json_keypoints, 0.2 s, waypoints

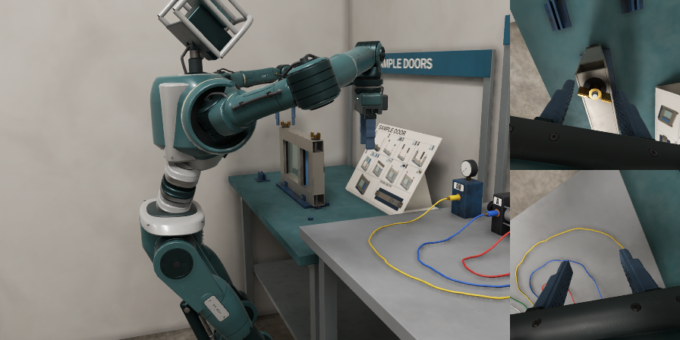R 399 -294 333, 0 0 -100, 29 96 0, 64. L 474 590 273, 0 0 -100, 90 -44 0, 54. Base. Camera -157 -1377 546, 23 95 -22, 97 -25 -4
{"right": {"points": [399.7, -294.4, 452.7, 387.4, -334.1, 332.6, 411.6, -253.9, 332.8]}, "left": {"points": [473.6, 590.6, 393.1, 507.1, 574.1, 273.2, 440.5, 606.5, 273.0]}, "base": [0.0, 0.0, 0.000]}

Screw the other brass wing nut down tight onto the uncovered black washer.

{"right": {"points": [399.5, -294.5, 451.9, 386.9, -334.2, 331.8, 411.8, -254.2, 332.0]}, "left": {"points": [473.3, 590.7, 393.1, 514.6, 570.6, 273.3, 432.8, 610.2, 272.9]}, "base": [0.0, -0.1, 0.000]}
